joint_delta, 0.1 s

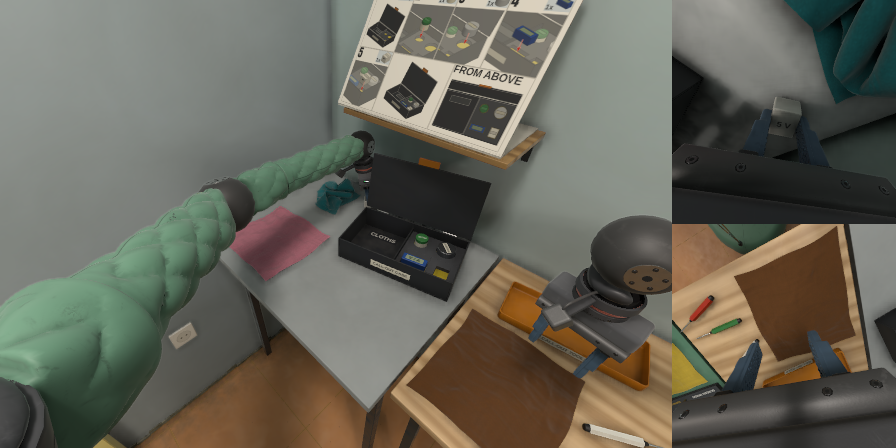R joints 96 59 -100 141 -93 84 -64, 501 -205 214, 0 0 -100, 58 82 0, 59. L joints 70 24 -70 48 77 -78 -50, 1052 240 34, 7 -18 -98, 95 33 0, 32. Torso joints 706. Base. Head 20 39. Camera 146 28 675, 72 27 -64, 35 -94 0

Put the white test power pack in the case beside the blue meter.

R500500500501500500501500 L505522509530506482491490 B500500500 E500499
